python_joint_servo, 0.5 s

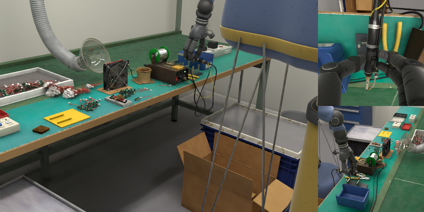R joints 89 58 -121 87 -48 -5 27, 794 -557 94, 19 0 -98, -3 100 -1, 21, tips 0 -21 176, 15 22 178, -15 24 178. Torso joints 851. Camera -361 928 574, 63 -68 -37, -72 -69 4
arm.servo_j([1.550, 1.016, -2.120, 1.514, -0.840, -0.080, 0.476])
arm.gripper.move(0.021)
arm.move_thumb(0.000, -0.021, 0.176)
arm.move_index(0.015, 0.022, 0.178)
arm.move_middle(-0.015, 0.024, 0.178)
torso.move(0.851)

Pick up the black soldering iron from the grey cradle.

arm.servo_j([1.656, 1.045, -2.154, 1.735, -1.008, -0.083, 0.473])
arm.gripper.move(0.007)
arm.move_thumb(0.000, 0.003, 0.165)
arm.move_index(0.015, 0.003, 0.171)
arm.move_middle(-0.015, 0.003, 0.170)
torso.move(0.848)
